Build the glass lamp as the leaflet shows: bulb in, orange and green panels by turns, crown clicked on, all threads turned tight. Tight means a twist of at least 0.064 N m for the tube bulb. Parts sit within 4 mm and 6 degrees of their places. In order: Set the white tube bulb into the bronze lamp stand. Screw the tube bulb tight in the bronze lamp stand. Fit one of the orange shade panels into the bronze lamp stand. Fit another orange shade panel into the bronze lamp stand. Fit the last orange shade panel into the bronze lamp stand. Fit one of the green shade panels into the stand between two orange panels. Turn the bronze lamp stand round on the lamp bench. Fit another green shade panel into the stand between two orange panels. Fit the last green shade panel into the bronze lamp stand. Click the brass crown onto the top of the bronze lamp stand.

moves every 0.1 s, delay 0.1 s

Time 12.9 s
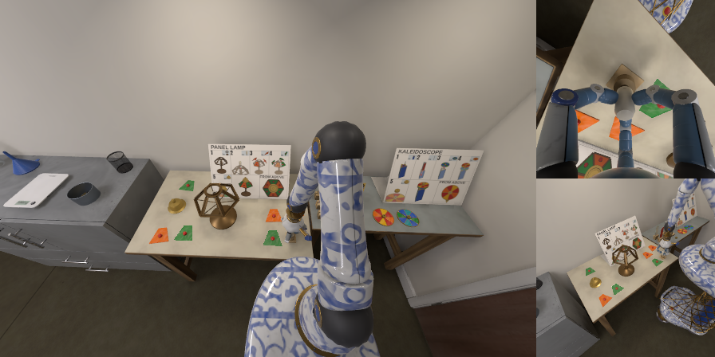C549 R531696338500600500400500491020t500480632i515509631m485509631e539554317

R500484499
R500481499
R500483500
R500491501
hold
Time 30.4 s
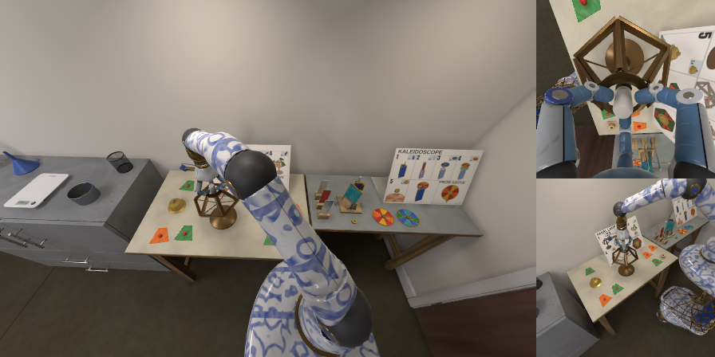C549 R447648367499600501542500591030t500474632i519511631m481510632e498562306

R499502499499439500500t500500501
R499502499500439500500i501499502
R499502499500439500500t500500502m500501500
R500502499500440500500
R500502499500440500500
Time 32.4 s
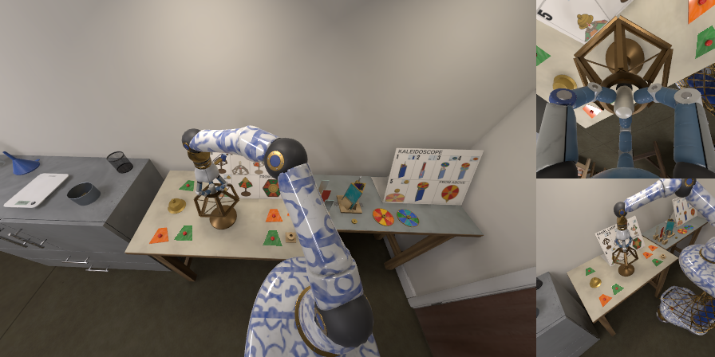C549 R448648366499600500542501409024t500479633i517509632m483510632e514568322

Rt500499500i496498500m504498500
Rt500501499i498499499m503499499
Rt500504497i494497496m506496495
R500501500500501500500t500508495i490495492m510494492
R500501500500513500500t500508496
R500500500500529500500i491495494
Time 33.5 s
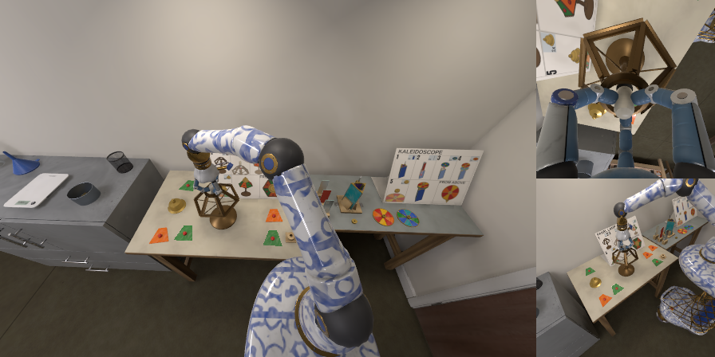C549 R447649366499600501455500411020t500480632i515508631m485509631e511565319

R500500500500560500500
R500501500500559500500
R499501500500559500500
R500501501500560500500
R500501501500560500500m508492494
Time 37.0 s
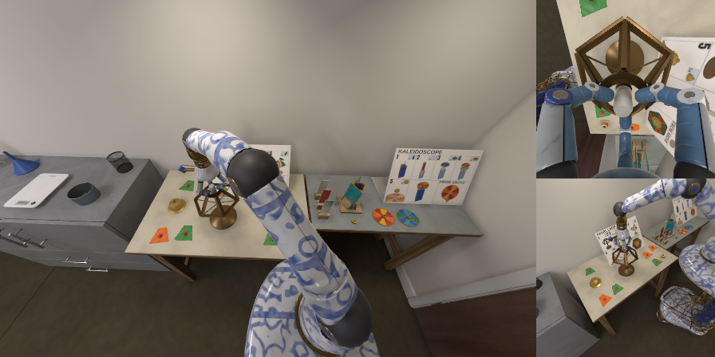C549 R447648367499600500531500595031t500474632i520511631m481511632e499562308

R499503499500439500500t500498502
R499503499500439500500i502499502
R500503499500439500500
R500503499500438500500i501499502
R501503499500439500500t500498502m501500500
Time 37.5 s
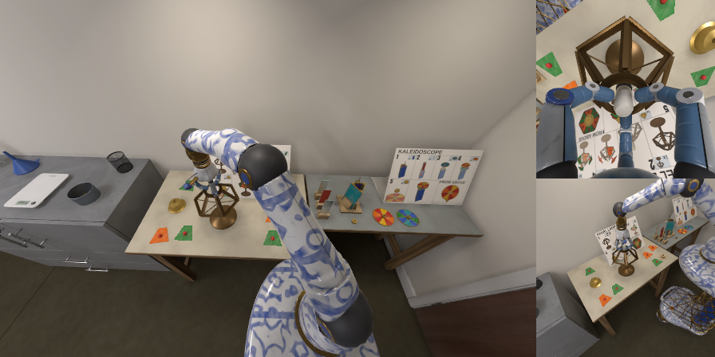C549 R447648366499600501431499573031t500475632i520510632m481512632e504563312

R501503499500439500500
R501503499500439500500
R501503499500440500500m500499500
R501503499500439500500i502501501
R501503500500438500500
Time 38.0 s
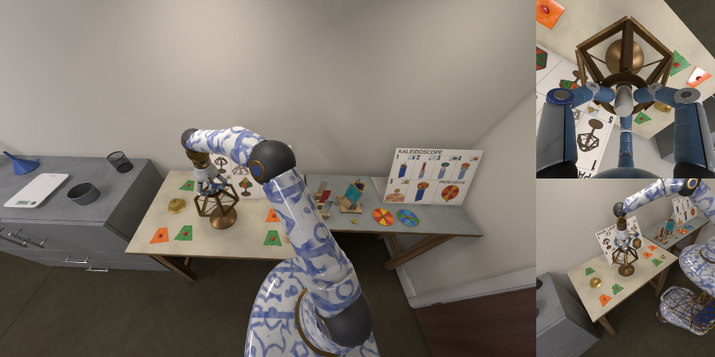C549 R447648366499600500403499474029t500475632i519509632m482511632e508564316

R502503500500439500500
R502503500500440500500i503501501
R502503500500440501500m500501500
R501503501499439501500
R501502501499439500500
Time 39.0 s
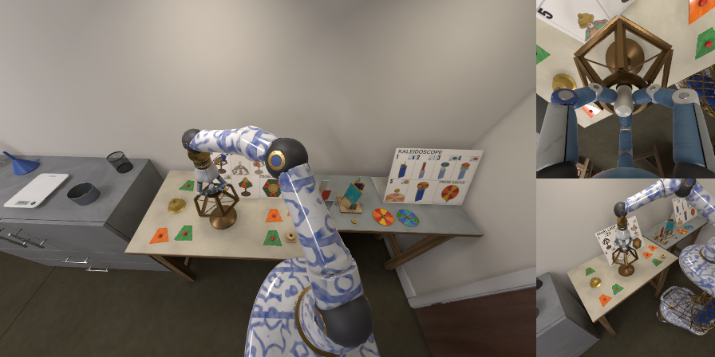C549 R447648366499600501542501409022t500480633i516509632m484510633e515568323

Rt500504497i495497496m506496496
Rt500508496i491495493m509494493
R500501500500501499500t500509496i490494493m510494493
R500501500500512499500i490495494
R500501500500526500500
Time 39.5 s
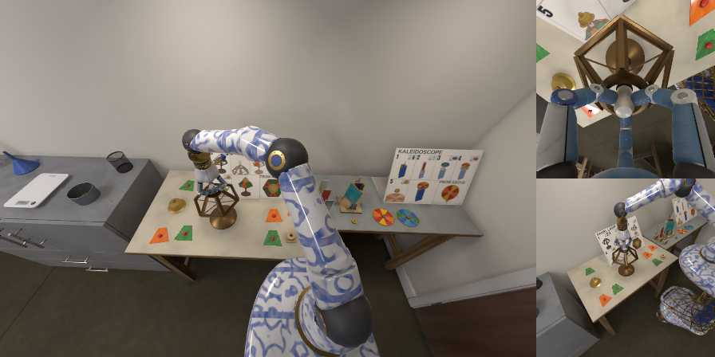C549 R448649366500600500539501408020t500480631i515508631m486509631e514568322

R499501500500539500500t500507497
R499501500499549500500m509493494
R499501500499554500500
R499501501500554500500
R499501501500555499500
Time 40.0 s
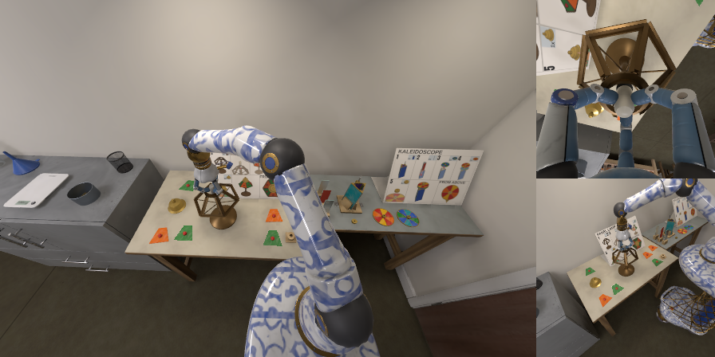C549 R447649366499600500462500408020t500480631i515508631m486509631e511566319

R498502501500554499500
R499502501500554500500
R499502502500555500500
R499502502499555500500
R499502502499554500500
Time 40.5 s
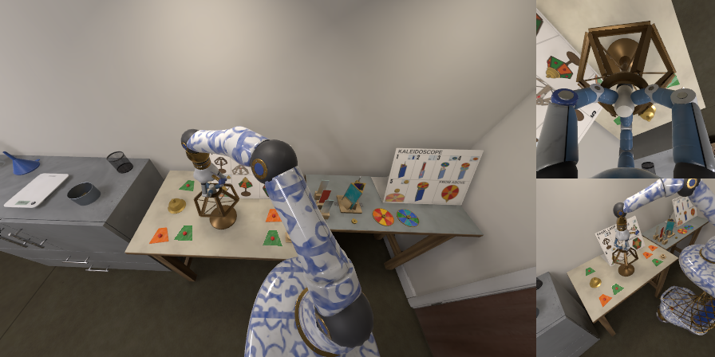C549 R447649366500600501402500481020t500480632i515507631m486509631e506564315

R500502503500555500500
R500502503500555500500
R500502503500555500500
R501502503500554500500i488497493m507492494
R501502502500555500500
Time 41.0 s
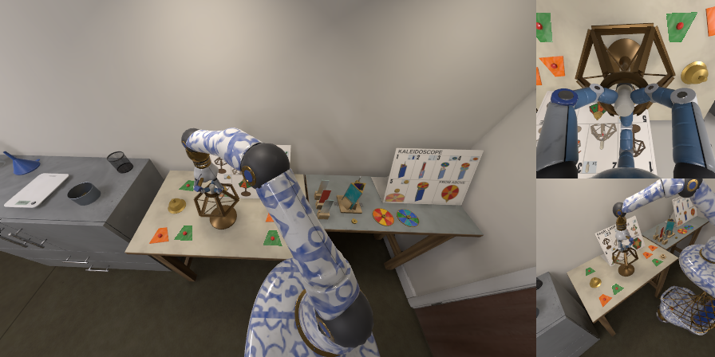C549 R447649367499600500429500571020t500480632i516507632m487509631e502563312

R501502502500555500500
R501502502500555500500
R501502502500552500500
R501502502500539500500
R501502502500525499500
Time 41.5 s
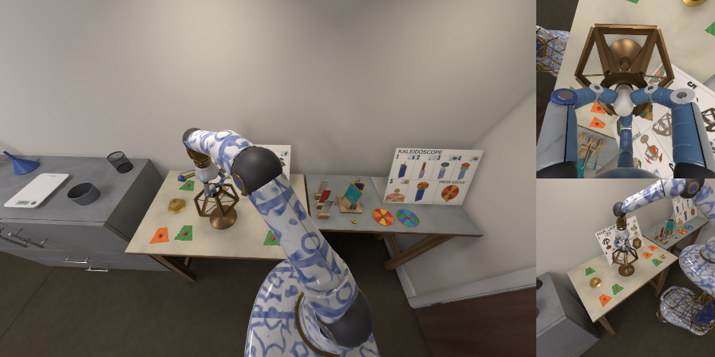C549 R447649367499600500517500599020t500479632i515507631m486509631e499563308

R501502502501517499500
R500500501500500500500t500508495m507492494
hold
hold
hold
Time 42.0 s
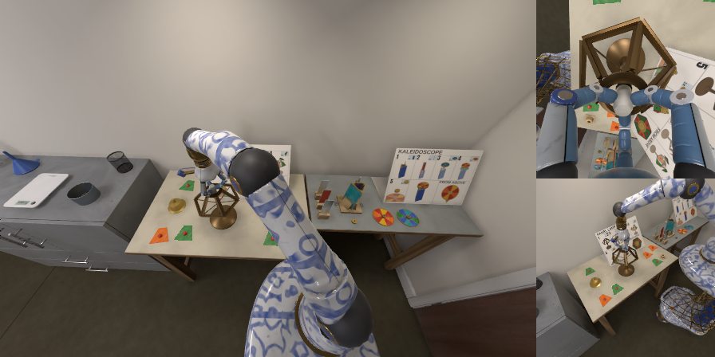C549 R447649367499600499528501596020t500479632i513508631m485507632e498563308

Ri492495494
hold
R501500500500503500500
R501500500500509500500
R501500500500513500500
R501500500500514500500
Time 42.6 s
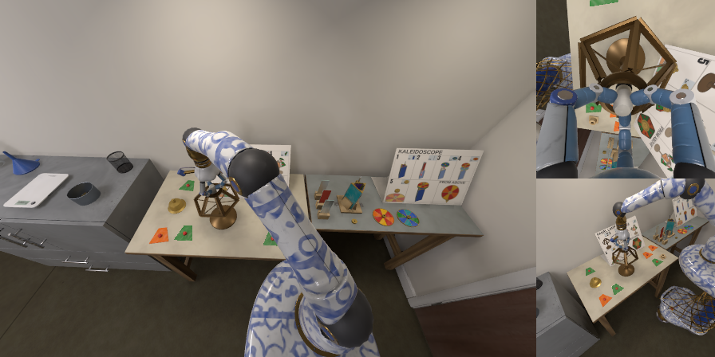C549 R447649367500600499539501592020t500479632i514507631m485507632e498563307

R501500500500512500500
R501500500500509500500
R500500500500498500500
hold
hold
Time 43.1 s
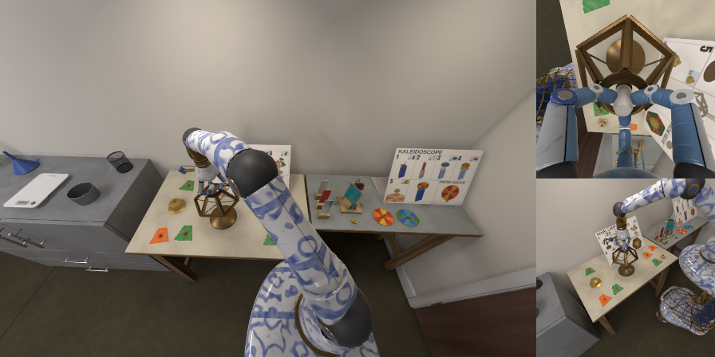C549 R447649367500600499545501589020t500479632i514508631m485507632e498563307

hold
hold
R501500500500504500500
R501500500500508500500
R500500500500509500500
R500500500500509500500
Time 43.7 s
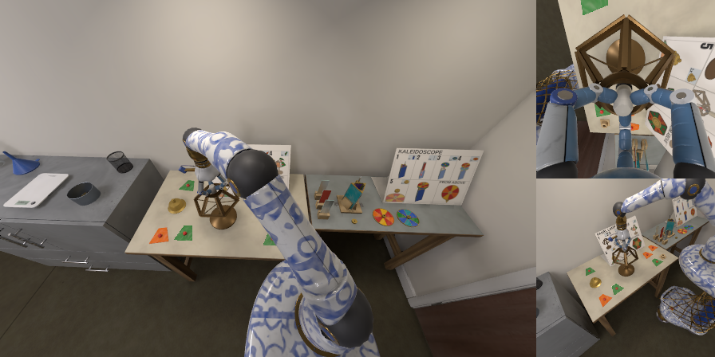C549 R448649367500600499553501585020t500479632i514507631m485508632e497563307

R500500500500507500500
R500500500500505500500
R500500500500503500500
R500500500500503500500
R500500500500504500500
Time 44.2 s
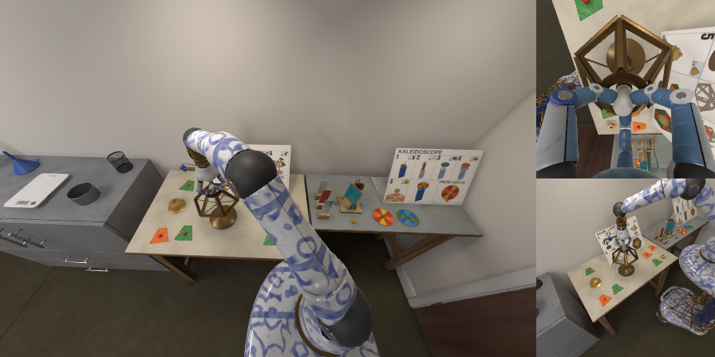C549 R448649367499600499560501580020t500479632i514507631m486508632e497563306

R500500500500504500500
hold
Rt500509495i492495495
R500500500500500500500
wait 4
Rt500506496i494497496m505494496
Rt500502499i498499499m502498499
Rt500499500i501500500m499500500
Rt500498500i501501500m499501500
Rt500498500i502501500m498501500
Rt500497500i502501500m498501500
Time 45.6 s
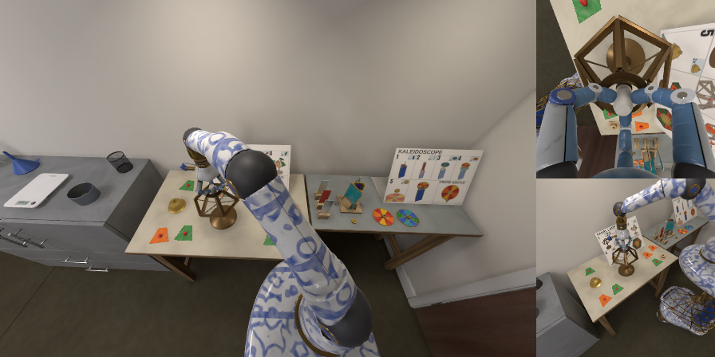C549 R448649367499600499562501579023t500477632i516507631m484509632e497563306

Rt500494500i507504500m493504500
Rt500494501i508506501m492504501
Rt500495501i508506501m492505501
Rt500496501i507506502m493504501
R501499501i507506503m493504502
R501494501i508506504m493504503
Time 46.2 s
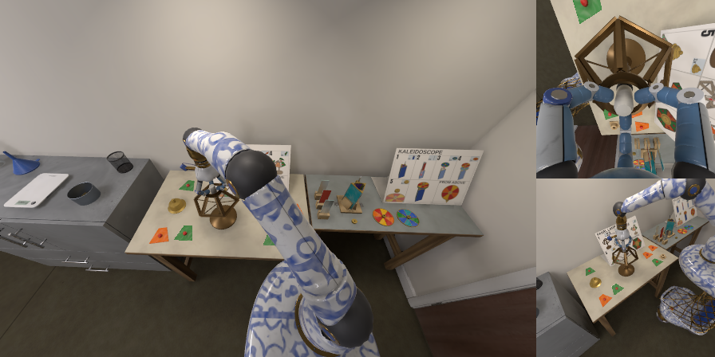C549 R447649366499600499562501579032t500474631i520510630m480511630e497563306

R500488500t500497502i507506503m494504503
R499479500t500503501i501501501m501500501
R500476500t500504500i497498500m503498500
R501484500i496497499m504498499
Rm503498499
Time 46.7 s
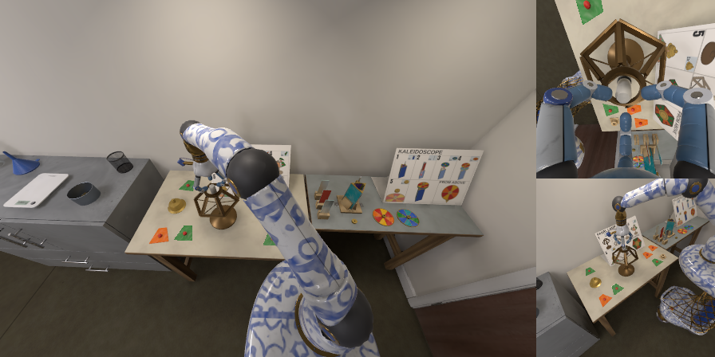C549 R448640367499600499562501579040t500473633i525515633m476514633e498561305

Ri498498499
hold
hold
R501499499
R506494499500502500500
R513491498500505501500
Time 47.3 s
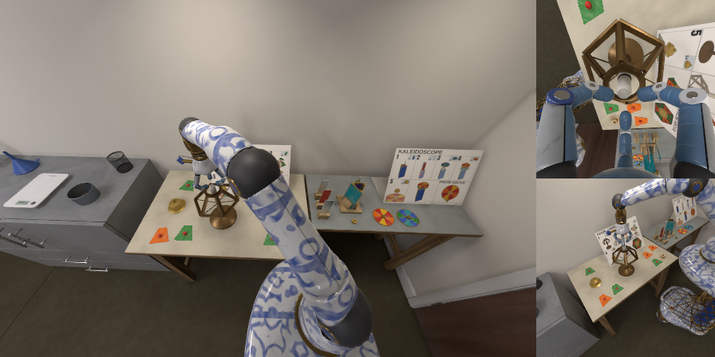C549 R449639366499600499563501578036t500474633i523513633m478513632e499560304

R526498496500511502500
R538509494499516502500t500502500i498499500m502499500
R547520494498520503500t500501499i498499499m502499499
R552526494499523503500t500504498i494497497m506497497
R553531495499525502500t500500499i499500500m501500500
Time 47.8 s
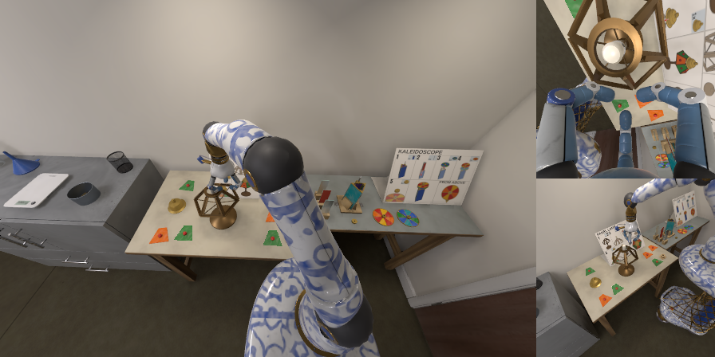C549 R468645364494600499583506556031t500476632i520512632m480512631e509550300

R552532496498526502500t500503499i496498498m504498498
R549536499498527501500t500500501i501501502m499501502
R546540501498528500500t500502500i498498500m502498500
R541545503498528499500t500500501i502501502m498501502
R538548505498529498500
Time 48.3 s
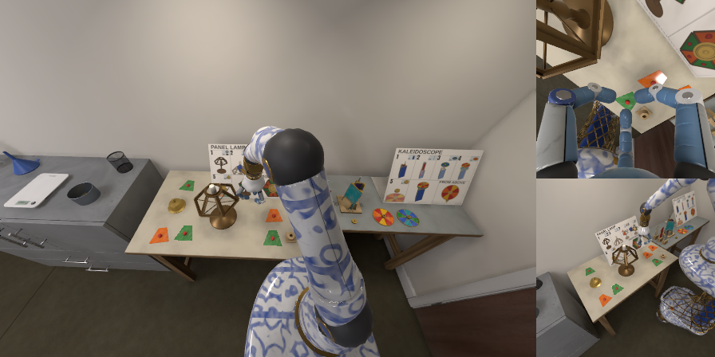C549 R493666363492600499599508510027t500478632i518510632m482510632e515550304

R534550506499530497500
R530550506499530496500
R527548506499528495500
R523543506500525495500
R517537504501520496500
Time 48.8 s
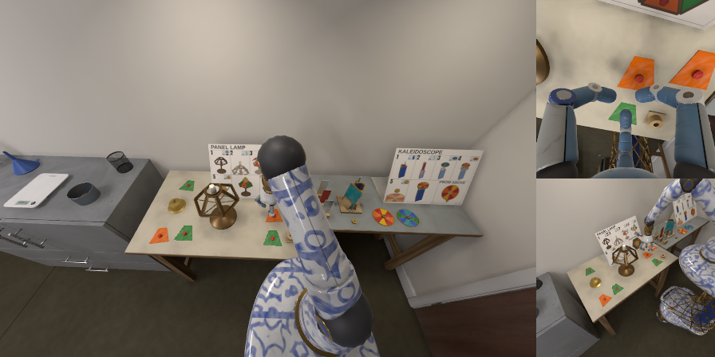C549 R509691366498600499591502459030t500478632i520511633m480511633e510564317

R511530502501514498500
R506522501501507499500
R502515501501503499500
R501508500
hold
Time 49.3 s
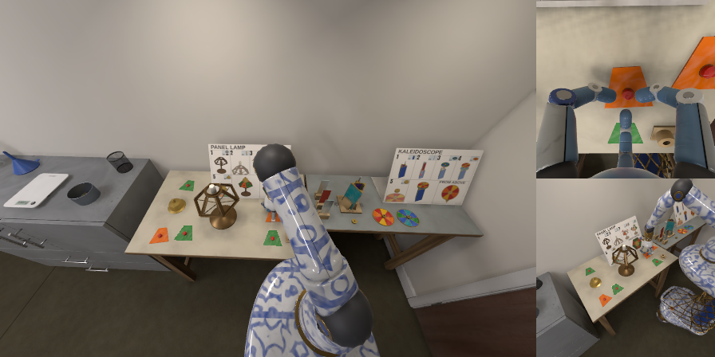C549 R512702367500600500584500446030t500478632i520511633m480511633e508572322

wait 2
R500500500
R501502499
R501504498
R502505498
R502505499
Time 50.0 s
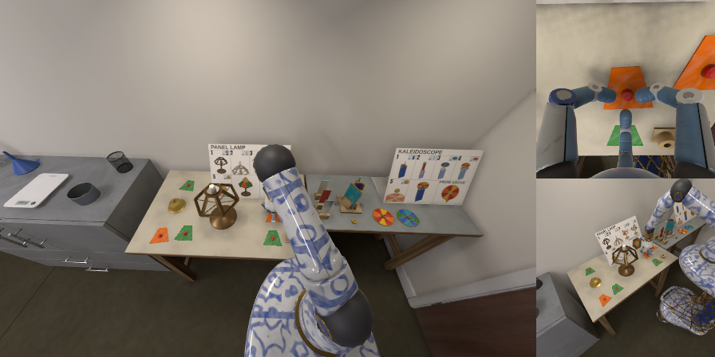C549 R512703367500600500584500446030t500478632i520511633m480511633e508572322

R501504499
R500504499
R500505499
R500505500
R500505500
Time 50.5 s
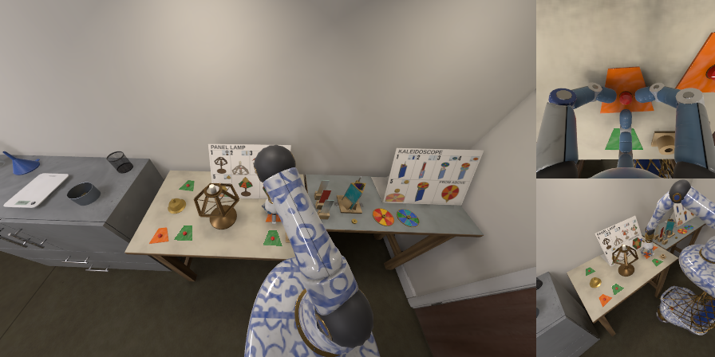C549 R513706366500600500584500446030t500478632i520511633m480511633e509574324

R500505500
R500504500
R500500500
hold
Rt500499501
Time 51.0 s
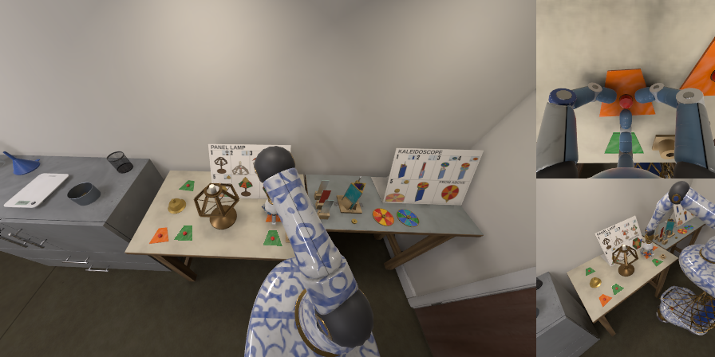C549 R513707366500600500584500446029t500478632i520511632m481511632e509575324

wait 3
Rt500503500i497498500m503498500
Rt500505500i496498500m504497500
Ri496497500m504497500
Rt500504500i496498500m504497500
Rt500503500i496498500m504498500
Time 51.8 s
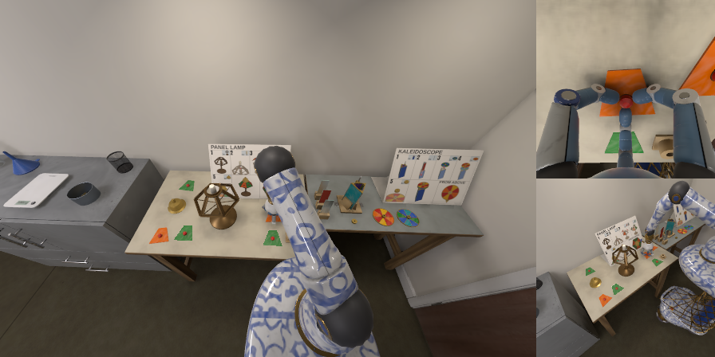C549 R513707366500600500584500446020t500482632i516509632m485509632e509575324

Rt500503500i496498500m504498500
Rt500504500i498499500m504498500
R500500500t500499500m501500500
Rt500503498i494497496m506497496
Rt500506495i490494492m510494492
R500499500t500509494i487493490m512493490
R500496500t500508495i488493492
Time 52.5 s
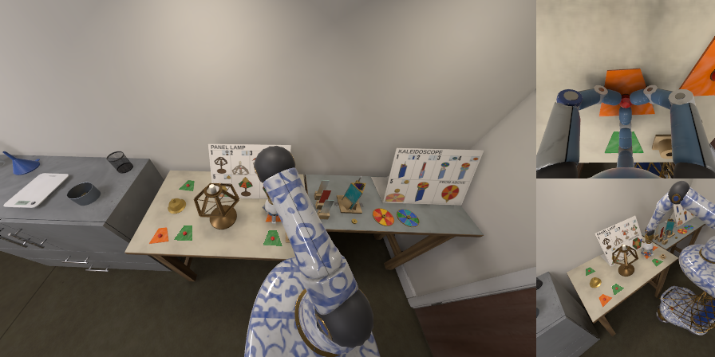C549 R513707366500600500584500446013t500485632i513507632m488506632e509575324

R500493500m511494492
R500490500
R500488500
R500492500
hold
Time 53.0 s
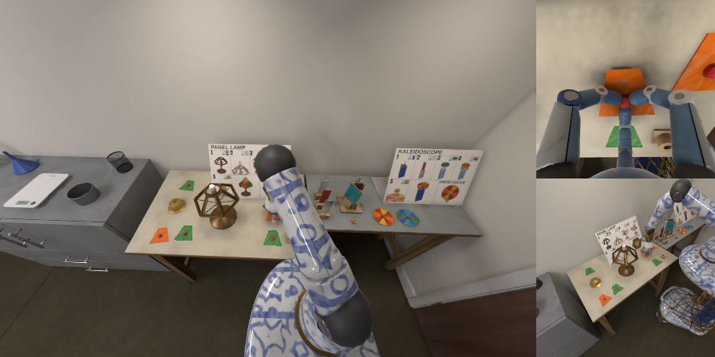C549 R513703366500600500584500446013t500485632i513507632m488506632e509571322

hold
hold
R500498499
R499491498500495501500
R498484497500489501500
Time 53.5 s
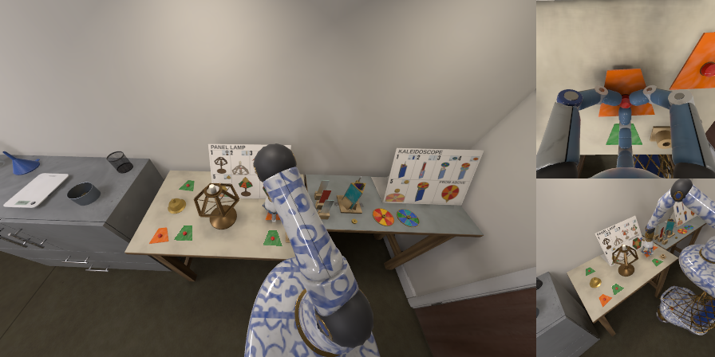C549 R512701366500600500586500449013t500485632i513507632m488506632e509570321

R496481495501481500500
R494481492502474499500
R493482490503468499500
R493482490503464499500
R492484489502462498500
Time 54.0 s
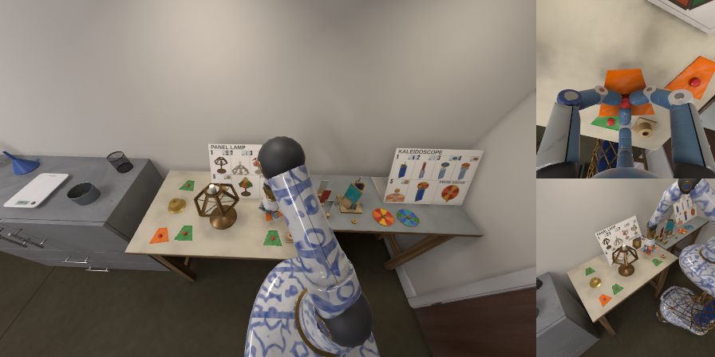C549 R509692362500600505600500495013t500485632i513507632m488506632e512561315

R491485489502462497500
R490485489502462497500
R491485489502462497500
R491485489502462496500
R491485489502462495500
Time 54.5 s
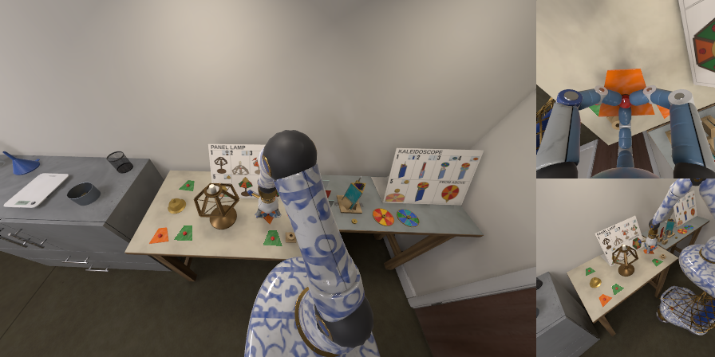C549 R504684356501599510579493560013t500485632i513507632m488506632e514553308

R490485490502463494500
R490485490502463494500
R490485489502462493500
R490484489502463493500
R489484490501463492500
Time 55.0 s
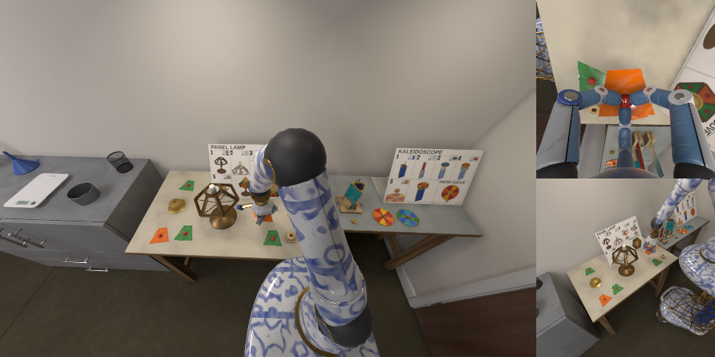C549 R499676351504599516521483596013t500485632i513507632m488506632e515546299

R489485490501463491500
R489485490501463491500
R488485490501464491500
R488485491501464490500
R487485491501464489500
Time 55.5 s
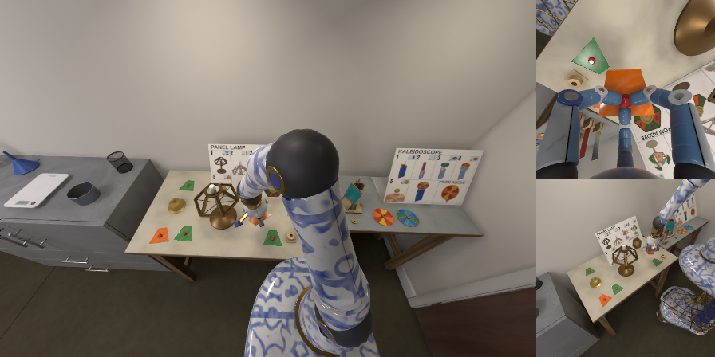C549 R493668346508597523454483587013t500485632i513507632m488506632e516542291

R487486491501464488500
R487486492501464488500
R487487492501464488500m511495493
R487487492502465488500
R485488492502464487500
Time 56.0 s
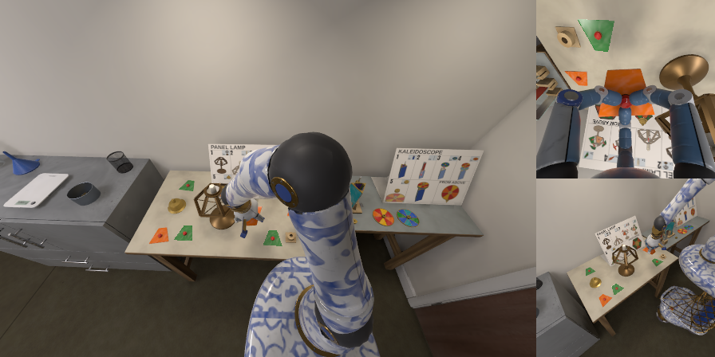C549 R486660342511594532408497539013t500485632i513507632m488506632e517539285

R485489493502465486500
R485490494502466485500
R484490494503466485500
R484491494503466484500
R484492494503466483500
